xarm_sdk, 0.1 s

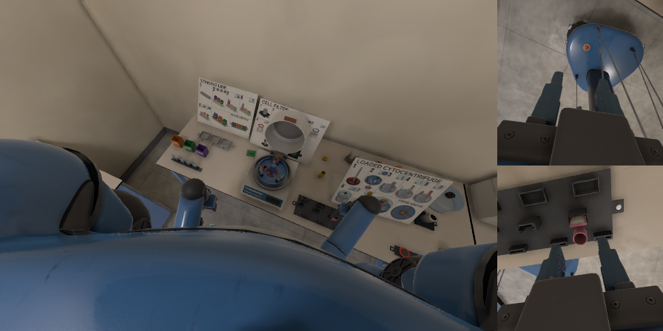R 343 -395 112, 0 0 -100, -19 -98 0, 45. L 236 223 221, 0 0 -100, 6 -100 0, 44. Base. Camera 93 13 954, 46 10 -88, 20 -98 0
right.set_servo_cartesian([342.6, -394.7, 112.4, 179.9, 0.2, -10.9])
right.set_gripper_position(408)
left.set_servo_cartesian([235.8, 223.2, 220.9, 180.0, 0.2, 3.4])
left.set_gripper_position(397)
base.move(0.0, 0.0, 0.0)

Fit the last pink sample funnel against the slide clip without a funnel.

right.set_servo_cartesian([342.5, -394.8, 109.2, 180.0, 0.0, -10.8])
base.move(0.0, 0.1, 0.0)
